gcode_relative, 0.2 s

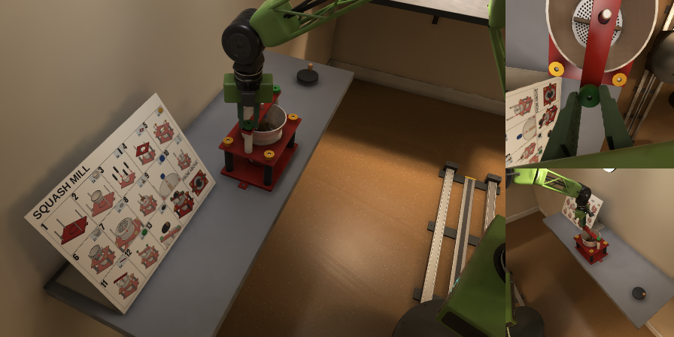R 763 249 197, -1 0 -100, -76 -65 1, 25. Base. Camera 247 839 855, 45 -53 -72, -76 -66 1

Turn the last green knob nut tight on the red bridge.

G91 G1 X0.0 Y-0.5 Z0.0 A-0.2 B-0.1 C-17.7 S0.0
